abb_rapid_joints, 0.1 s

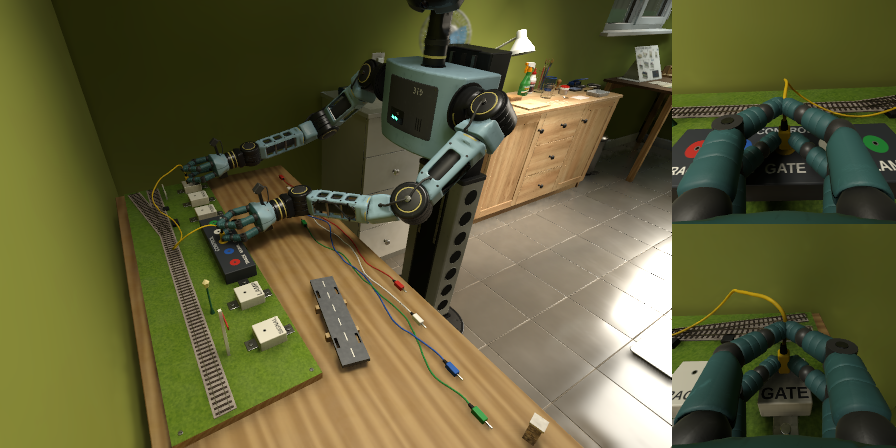R joints 21 41 -23 71 125 4 12, 690 -404 78, 99 1 -14, 0 -100 -2, 0, tips 19 -3 130, 19 6 132, -19 10 131, -19 -11 131. L joints 43 3 -67 64 134 54 0, 676 -9 85, 99 1 -13, 0 -100 -5, 0, tips 19 3 130, 19 -5 132, -19 -10 131, -19 12 130. Torso joints 679. Base. Camera 818 782 605, -43 -72 -55, -87 50 3
T_ROB_R: MoveAbsJ [20.6,40.8,-23.2,71.5,124.8,4.1,12.1], vmax, fine, tool0;
T_ROB_R: g_MoveTo 0.0;
T_ROB_R: Set_thumb [18.9,-2.9,130.2];
T_ROB_R: Set_index [18.6,6.0,132.0];
T_ROB_R: Set_middle [-18.6,10.4,131.0];
T_ROB_R: Set_ring [-18.6,-10.5,130.9];
T_ROB_L: MoveAbsJ [42.8,2.8,-67.4,63.9,134.3,54.3,0.4], vmax, fine, tool0;
T_ROB_L: g_MoveTo 0.0;
T_ROB_L: Set_thumb [18.6,3.5,130.1];
T_ROB_L: Set_index [18.6,-5.2,132.1];
T_ROB_L: Set_middle [-18.6,-9.5,130.6];
T_ROB_L: Set_ring [-18.6,11.5,130.3];
Set_torso [678.9];
Set_base [0.0,0.0,0.0];

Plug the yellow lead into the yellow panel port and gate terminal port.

T_ROB_R: MoveAbsJ [20.5,41.3,-23.8,71.8,125.2,4.4,12.3], vmax, fine, tool0;
T_ROB_R: Set_thumb [18.9,23.1,111.2];
T_ROB_R: Set_index [18.6,-35.0,96.0];
T_ROB_R: Set_middle [-18.6,-30.6,99.0];
T_ROB_R: Set_ring [-18.6,30.5,98.9];
T_ROB_L: MoveAbsJ [42.6,2.9,-67.4,64.3,134.6,54.5,0.1], vmax, fine, tool0;
T_ROB_L: Set_thumb [18.6,-22.5,111.1];
T_ROB_L: Set_index [18.6,35.8,96.1];
T_ROB_L: Set_middle [-18.6,29.5,99.7];
T_ROB_L: Set_ring [-18.6,-27.5,101.3];
